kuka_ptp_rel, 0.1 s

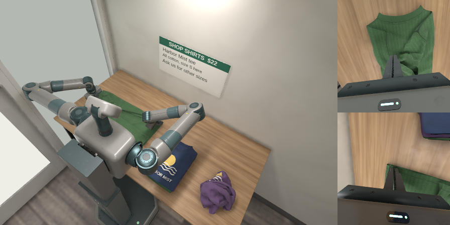R joints 92 10 -116 128 -130 85 37, 503 -1 28, 50 -1 -87, -87 1 -50, 4. L joints 92 99 -103 133 -101 79 -55, 355 505 66, 9 0 -100, 100 -2 9, 2. Torso joints 717. Base. Camera -244 -538 1319, 54 32 -78, 56 -83 4

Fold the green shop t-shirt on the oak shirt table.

R: GRIP(0.0)
L: PTP_REL {A1 -0.63, A2 -0.03, A3 -0.54, A4 0.00, A5 -0.77, A6 -0.88, A7 0.21}
L: GRIP(4.6)
